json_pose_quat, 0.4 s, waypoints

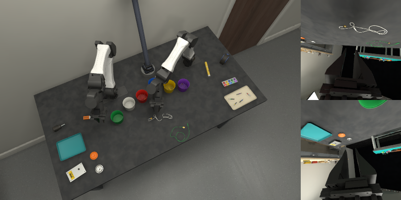R 269 -423 965, 61 -30 -73, 40 92 -5, 25. L 324 -99 888, 64 -37 -68, 49 87 -1, 26. Camera 704 -323 2033, -37 18 -91, 44 90 0
{"right": {"position": [0.269, -0.423, 0.965], "rotation": [0.352, 0.180, 0.913, -0.097], "gripper": 0.025}, "left": {"position": [0.324, -0.099, 0.888], "rotation": [0.386, 0.230, 0.887, -0.106], "gripper": 0.026}}

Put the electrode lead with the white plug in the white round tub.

{"left": {"position": [0.331, -0.101, 0.873], "rotation": [0.390, 0.205, 0.893, -0.095], "gripper": 0.025}}
